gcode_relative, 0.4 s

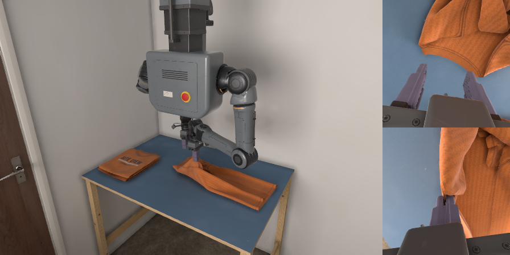R 162 56 172, 0 0 -100, 100 0 0, 2. L 363 257 131, 1 0 -100, -98 -18 -1, 60. Base. Camera -960 -652 892, 78 51 -37, 54 -84 -1

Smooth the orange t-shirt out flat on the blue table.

T1 G91 G1 X-6.5 Y1.0 Z-0.8 A0.0 B0.0 C0.0 S3.5
T2 G91 G1 X-0.8 Y-2.3 Z0.2 A0.0 B0.0 C0.0 S62.7
